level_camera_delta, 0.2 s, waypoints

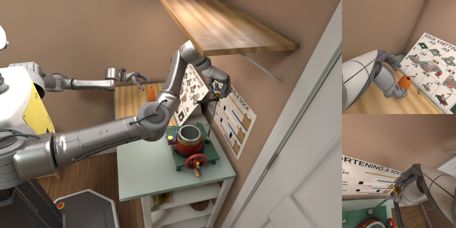R 229 518 733, 12 99 -4, 95 -13 -30, 19, tips 15 32 134, 26 67 135, 7 67 134, -11 45 64. L -145 763 1164, 78 58 -23, -29 0 -96, 68, tips 12 -9 133, 26 -93 135, 7 -93 135, -11 -43 71. Base. Camera 898, 3 66 75, 100 -4 0

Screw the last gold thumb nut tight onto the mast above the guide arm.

R501499502499538499486t500499500i500500500m500499500r500500500 L500500500501500501499t500500500i500500500m500500500r500500500 B500500500
